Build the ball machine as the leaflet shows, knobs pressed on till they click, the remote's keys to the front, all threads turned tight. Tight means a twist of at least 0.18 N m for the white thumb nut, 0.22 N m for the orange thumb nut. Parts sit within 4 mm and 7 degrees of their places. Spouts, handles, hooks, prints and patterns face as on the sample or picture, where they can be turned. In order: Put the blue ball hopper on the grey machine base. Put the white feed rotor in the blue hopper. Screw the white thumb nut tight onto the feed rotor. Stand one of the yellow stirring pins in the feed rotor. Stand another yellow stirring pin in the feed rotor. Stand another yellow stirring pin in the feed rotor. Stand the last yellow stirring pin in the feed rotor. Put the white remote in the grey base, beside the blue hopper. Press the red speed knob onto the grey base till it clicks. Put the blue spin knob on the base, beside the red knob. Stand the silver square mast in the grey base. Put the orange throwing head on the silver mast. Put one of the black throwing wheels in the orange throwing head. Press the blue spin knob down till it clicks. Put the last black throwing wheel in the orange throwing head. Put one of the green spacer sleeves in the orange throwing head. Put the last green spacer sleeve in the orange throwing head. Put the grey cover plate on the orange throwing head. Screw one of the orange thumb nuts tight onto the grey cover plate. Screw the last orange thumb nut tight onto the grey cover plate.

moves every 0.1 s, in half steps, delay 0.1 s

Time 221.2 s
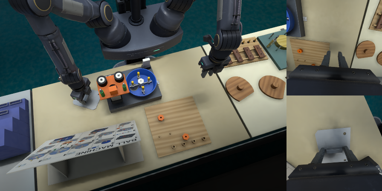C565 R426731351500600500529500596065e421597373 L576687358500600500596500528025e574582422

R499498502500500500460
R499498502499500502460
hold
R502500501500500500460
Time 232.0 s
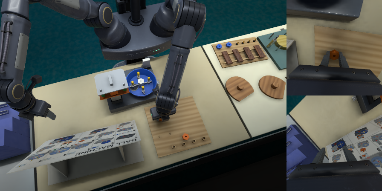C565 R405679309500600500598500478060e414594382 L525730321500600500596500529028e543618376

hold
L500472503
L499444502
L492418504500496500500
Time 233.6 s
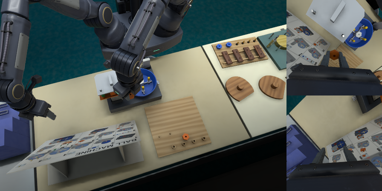C565 R405679309500600500598500478060e414594382 L485674330501600500561500579028e521597398

L408462524500458500500
L407470525500458500500
L413482523499462502500
L430500518499470502500
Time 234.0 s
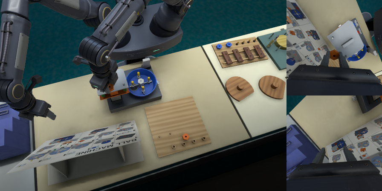C565 R405679309500600500598500478060e414594382 L465668335501600500534500594028e509603400

L453514513500478500500
L474522508500486500500
L492522504
L502512504499500502500
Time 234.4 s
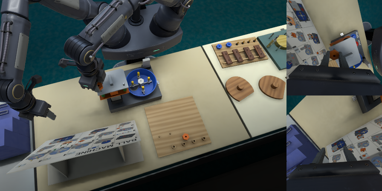C565 R405679309500600500598500478060e414594382 L458672336501600500524500597028e504607399

L503504502
hold
hold
hold
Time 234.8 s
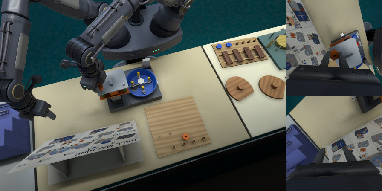C565 R405679309500600500598500478060e414594382 L458673336500600500524500597028e504606399

hold
hold
hold
hold
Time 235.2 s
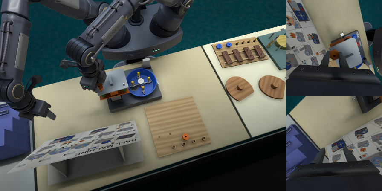C565 R405679309500600500598500478060e414594382 L458673336500600500524500597028e504606399

hold
L500504503
L499512504
L499518504
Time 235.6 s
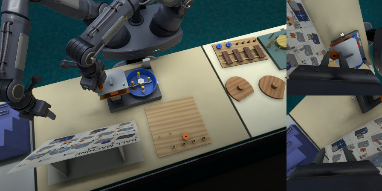C565 R405679309500600500598500478060e414594382 L458674336500600500524500597028e504607399

L500520503
hold
hold
hold
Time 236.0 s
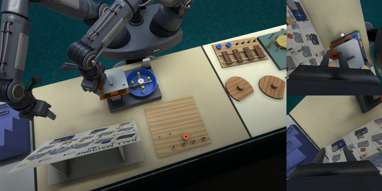C565 R405679309500600500598500478060e414594382 L457677336500600500524500597028e504607399

L502504501500500500507
L502510501500508500500
L500508503500546500500
L502502504500588500500
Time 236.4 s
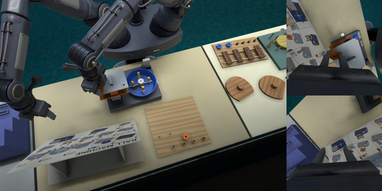C565 R405679309500600500598500478060e414594382 L457678336500600500537500593028e504608398

L502502504500610500500
L502502504500612500500
L503502502500612500500
L502502501500612500500
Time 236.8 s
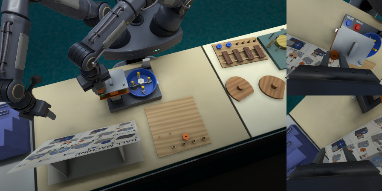C565 R405679309500600500598500478060e414594382 L458678336500600500593500536029e508607396

L500502503500612500500
L500502503499614502500
L503502502499612502500
L503502502499612502500
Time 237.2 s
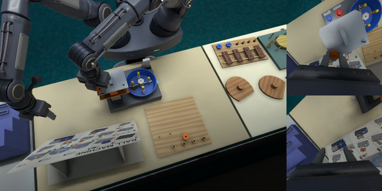C565 R405679309500600500598500478060e414594382 L458678336500600500590500456029e511608393

L500502503500612500500
L500502503500614500500
L500502503499612502500
L500502503499612502500
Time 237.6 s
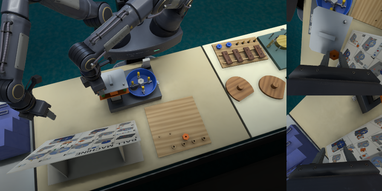C565 R405679309500600500598500478060e414594382 L458678336500600500517500401029e514609390

L500502503500614500500
L500502503500612500500
L500502503499612502500
L500502503499614502500
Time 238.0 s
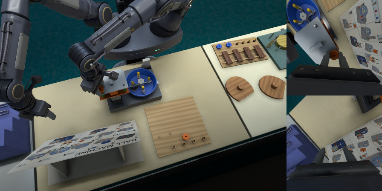C565 R405679309500600500598500478060e414594382 L458678336500600500448500414029e516611388

L500502503500614500500
L500502503500614500500
L500502503500614500500
L502502504502604501511
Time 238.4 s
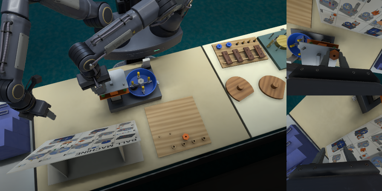C565 R405679309500600500598500478060e414594382 L458678336501600500402501481029e518613385

L502502504502570501500
hold
hold
hold
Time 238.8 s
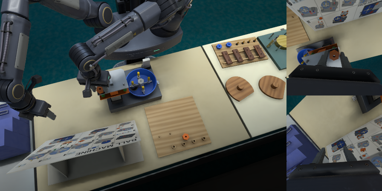C565 R405679309500600500598500478060e414594382 L458679336500600501401500511040e519614384

hold
hold
hold
L500498503500452500500
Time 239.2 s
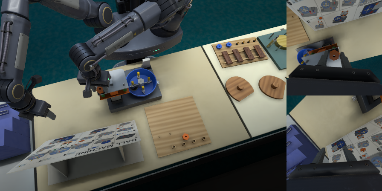C565 R405679309500600500598500478060e414594382 L458679336500600501401500511040e519614384

L500498503498404499500
L500496503498384499500
L503498502499382502500
L503498502499380502500
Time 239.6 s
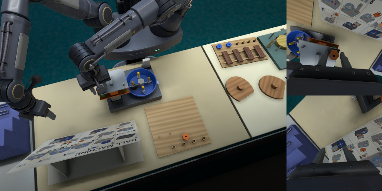C565 R405679309500600500598500478060e414594382 L458679336500600500422500438040e518611387

L500498503500384500500
L500498503500382500500
L503498502500384500500
L502498504500384500500
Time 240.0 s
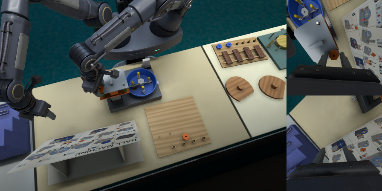C565 R405679309500600500598500478060e414594382 L458679336500600500497500400040e515609390

L500498503500382500500
L500498503500380500500
L503498502500382500500
L503498502500382500500
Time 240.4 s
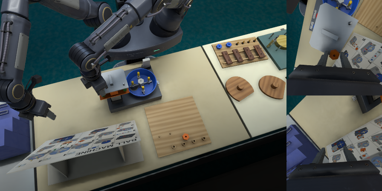C565 R405679309500600500598500478060e414594382 L458679336500600500575500434040e512608393

L500498503500384500500
L500498503500384500500
L502498504500384500500
L503498502500382500500
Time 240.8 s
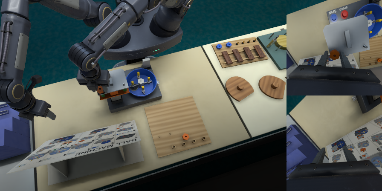C565 R405679309500600500598500478060e414594382 L458679336500600500599500514040e508608395

L502498501500382500500
L502498501498380499500
L500498503498382499500
L502498504499384502500
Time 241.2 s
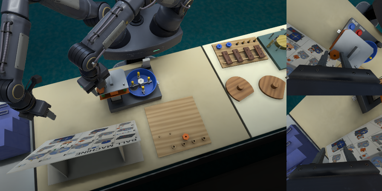C565 R405679309500600500598500478060e414594382 L457678336501600500543500590040e504608398

L502498504499384502500
L502498504500384500500
L500498503500390500460
L502498501500428500500
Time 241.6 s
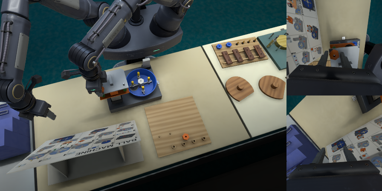C565 R405679309500600500598500478060e414594382 L457678336500600500464500593040e501608401

hold
hold
hold
hold
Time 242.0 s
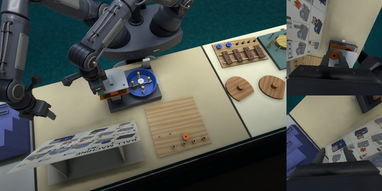C565 R405679309500600500598500478060e414594382 L458678336500600500460500592028e501608401

hold
hold
L500498503500548500507
L500498503500596500500
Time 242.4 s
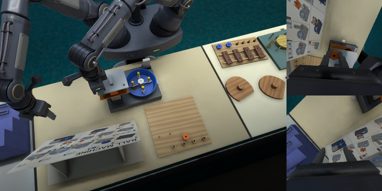C565 R405679309500600500598500478060e414594382 L457678336500600500473500596028e501608400

L503498502500616500500
L503498502500616500500
L502498504500616500500
L500498503500618500500
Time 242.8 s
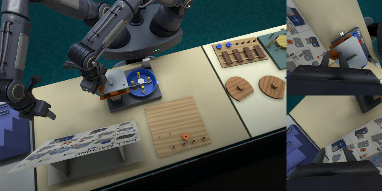C565 R405679309500600500598500478060e414594382 L458678336500600500564500577029e505607398

L502498501500618500500
L502498501500618500500
L503498502500618500500
L500498503500618500500
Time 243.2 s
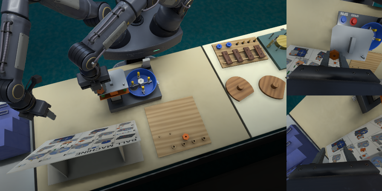C565 R405679309500600500598500478060e414594382 L458678336500600500599500512029e508608395

L502498501500620500500
L500498503500618500500
L502498501502616501500
L500498503500618500500
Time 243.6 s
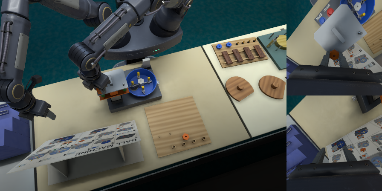C565 R405679309500600500598500478060e414594382 L458679336500600500564500423029e512609392

L502498504500616500500
L502498504500618500500
L502498504502620501500
L500498503500618500500
